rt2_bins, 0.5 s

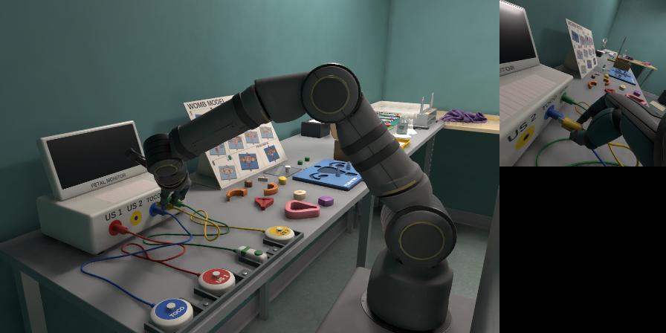R 576 35 91, 50 -2 -87, -4 -100 0, 5, tips 13 27 104, 13 51 106, 5 38 53. Base. Camera -9 642 431, 50 -82 -29, -85 -52 0

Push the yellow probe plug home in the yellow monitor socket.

0 148 142 102 128 128 128 255 128 128 128 128 128 128 128 128 128 128 128 128
